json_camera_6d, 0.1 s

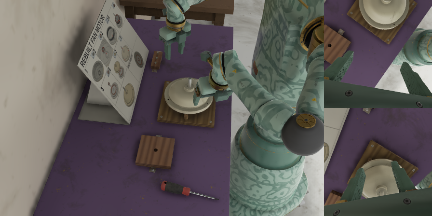R 47 -207 1444, -1 69 73, 81 -42 41, 50. L 154 -30 1207, -9 39 92, 97 -19 17, 90. Base. Camera 1090, 0 -68 -73
{"right": {"position": [0.047, -0.207, 1.444], "rotation": [-0.590, -0.589, 0.553, 0.807, -0.423, 0.411], "gripper": 0.050}, "left": {"position": [0.154, -0.030, 1.207], "rotation": [-0.238, -0.900, 0.365, 0.968, -0.187, 0.171], "gripper": 0.090}, "base": [0.000, 0.000, 0.000]}

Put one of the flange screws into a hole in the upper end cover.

{"right": {"position": [0.024, -0.219, 1.495], "rotation": [-0.624, -0.574, 0.530, 0.781, -0.453, 0.430], "gripper": 0.050}, "left": {"position": [0.154, -0.030, 1.207], "rotation": [-0.238, -0.900, 0.366, 0.968, -0.187, 0.170], "gripper": 0.090}, "base": [0.000, 0.000, 0.000]}
